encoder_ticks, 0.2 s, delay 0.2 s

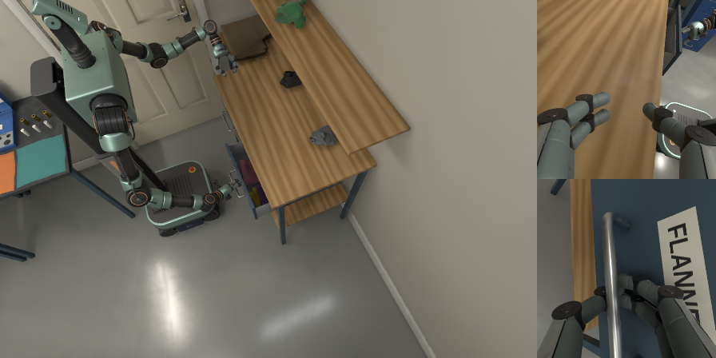R joints -17 24 70 113 -35 -89, 418 -323 678, 72 45 -53, 59 -1 81, 0, tips 0 -11 144, 12 -4 142, -12 -7 140. L joints 29 19 70 64 -96 17, 578 218 911, 10 -72 -68, -96 -24 12, 39, tips 0 28 145, 12 -28 146, -12 -27 147. Torso joints 744. Base. Camera 413 -1068 2148, 10 43 -90, 94 -35 -6
1853,2326,2841,3332,1653,1036,0,0,-11,144,12,-4,142,-12,-7,140,2379,2267,2845,2781,953,2246,39,0,28,145,12,-28,146,-12,-27,147,744,0,0,2048

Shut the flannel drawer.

1946,2311,2781,3253,1632,1096,0,0,7,135,12,-11,138,-12,-10,138,2381,2266,2840,2779,954,2244,39,0,28,145,12,-28,147,-12,-27,147,744,0,0,2048
